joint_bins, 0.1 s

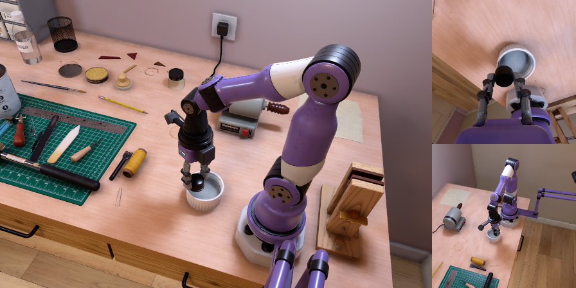R joints 14 -8 138 -3 53 -158, 187 -37 91, -4 4 -100, -55 -83 -1, 34. Camera 52 415 691, 15 -68 -72, -96 -28 7

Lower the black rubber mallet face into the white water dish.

135 127 131 130 125 122 76
